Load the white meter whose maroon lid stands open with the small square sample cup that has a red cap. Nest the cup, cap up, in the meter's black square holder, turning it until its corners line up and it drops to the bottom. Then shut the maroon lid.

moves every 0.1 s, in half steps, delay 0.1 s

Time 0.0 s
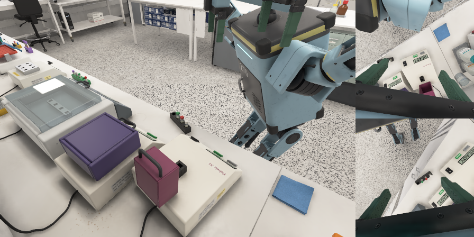C539 R532558441500600500511500401110e526522515 L559543381499600500511500401110e621517347

hold
L501504498502498501500
L499510496506496502494
L496522491512490501500
L496536484518482501494
L495546480523478500500
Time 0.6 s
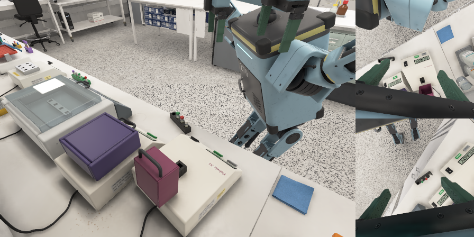C539 R532558441500600500511500401110e526522515 L558548379498600509519509402098e623522342

L495552480527476499495
L496554478527476499500e513564452
L494554476528474497494
L494554476526474495500
L494556476526474495493
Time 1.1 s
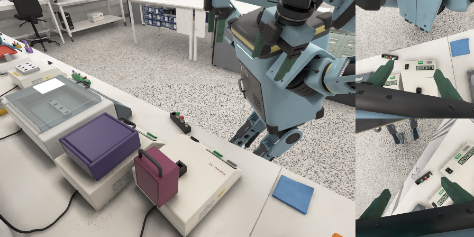C539 R532558441500600500511500401110e526523515 L557563373496594533541532415087e625540328

L495558474525474492500e512580464
L495560474525474490493e520566479
L495560474524474490500e530542496
L493564471522474487493e537520508
L491570471519472484500e532504513
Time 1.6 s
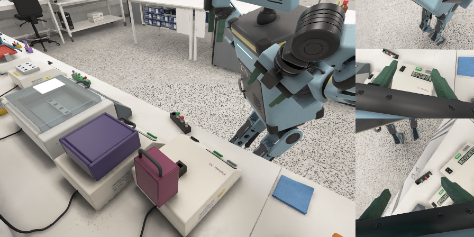C539 R532559441500600500511500401110e526523515 L555579366493584553563545437066e632556323

L486574474515472483492e520496510
L480576482514472481500
L472580495510472480492
L462576510506470479500
L455568529502470478492
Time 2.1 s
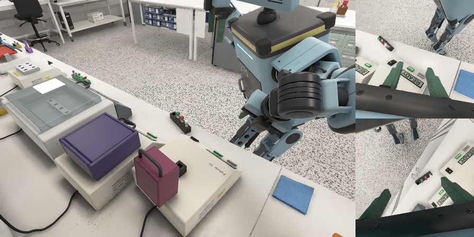C539 R532558441500600500511500401110e526522515 L548600364492579561585537462050e630556323

L450556546496470476500
L449540557494470478494
L454528556493474481500
L462518550492478483500
L469512544492482485500
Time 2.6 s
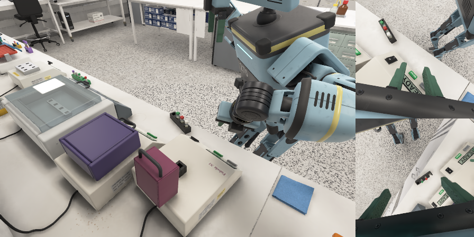C539 R532558441500600500511500401110e526522515 L536611378494583556597518484036e610568315

L470512542491480487500e408640489
L465512544489478487500e393630506
L462512550487476486500e385592520
L461514554483474485500e381564532
L460516555481472485500e379548542
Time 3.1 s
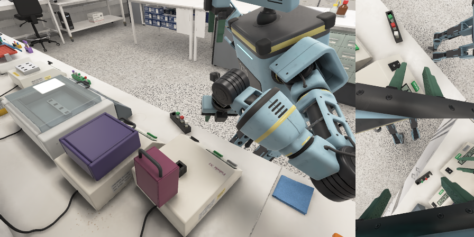C539 R532558441500600500511500401110e526522515 L527614391494589545600504504036e581597317

L458514557479472484500e381532550
L460514555479472486500e390516555
L461514554478472488500e403492552
L461516552478472490500e415472547
L462514550475472491500e420458549
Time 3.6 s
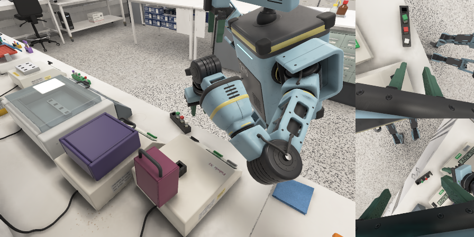C539 R532559441501600501511500401110e526522515 L515618406497597525595495530036e552598331

L464516548475472491500e426454552
L465520546477472494500e434452552
L465524546478474496500e441452556
L465528546482478497500e449462557
L467534545486484498500e458486555
